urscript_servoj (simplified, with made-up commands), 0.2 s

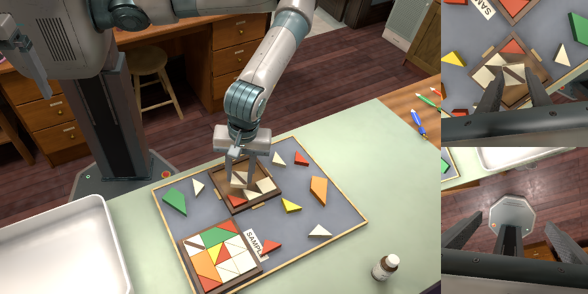R joints 109 11 -72 121 -63 98 -65, 362 23 319, 0 0 -100, 0 -100 0, 128. L joints -24 100 11 120 91 -74 24, 427 516 77, 0 0 -100, -15 -99 0, 42. Torso joints 725. Base. Camera 923 447 776, -65 3 -76, 4 100 0
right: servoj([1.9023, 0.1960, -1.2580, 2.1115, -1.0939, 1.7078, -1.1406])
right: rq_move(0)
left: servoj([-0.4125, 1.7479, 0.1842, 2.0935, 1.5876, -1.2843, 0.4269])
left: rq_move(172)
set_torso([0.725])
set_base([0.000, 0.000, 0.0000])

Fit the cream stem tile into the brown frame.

right: servoj([1.9048, 0.1958, -1.2563, 2.1090, -1.0915, 1.7096, -1.1417])
left: servoj([-0.3282, 1.6752, 0.1239, 2.2239, 1.5252, -1.3452, 0.9793])
left: rq_move(188)
set_torso([0.723])
set_base([0.000, 0.000, 0.0002])
